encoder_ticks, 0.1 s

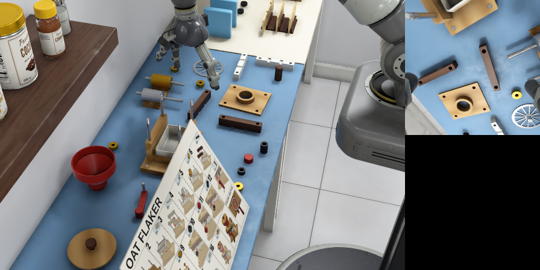R joints -9 42 -24 97 4 62 -14, 597 -86 175, -12 2 -99, 89 -45 -12, 141, tips 0 -84 176, 30 125 157, 0 81 178, -30 125 157. Torso joints 908. Base. Camera 89 1090 1098, 28 -68 -67, -93 -38 -1
1946,2527,1771,3148,2088,2752,1888,141,0,-84,176,30,125,157,0,81,178,-30,125,157,908,0,0,2048

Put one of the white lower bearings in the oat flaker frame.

2038,2552,1823,3115,2033,2756,1678,142,0,-84,176,30,125,157,0,81,178,-30,124,157,908,0,0,2048
